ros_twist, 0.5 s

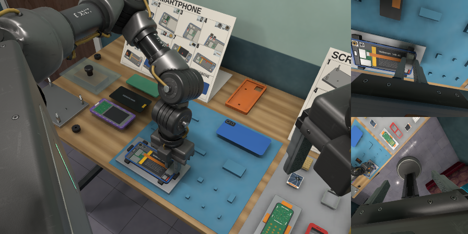R 375 -95 482, 0 0 -100, 0 -100 0, 110. L 370 304 36, -1 0 -100, 49 -87 0, 20. Base. Camera 162 -170 787, 29 62 -73, 90 -43 -1

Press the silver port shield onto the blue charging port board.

right_twist: {linear: {x: 0.000, y: 0.000, z: 0.000}, angular: {x: 0.00, y: 0.00, z: 0.00}}
right_gripper: {position: 0.110}
left_twist: {linear: {x: -0.002, y: 0.001, z: -0.005}, angular: {x: 0.00, y: 0.00, z: 0.00}}
left_gripper: {position: 0.019}
cmd_vel: {linear: {x: 0.000, y: 0.000}, angular: {z: 0.000}}
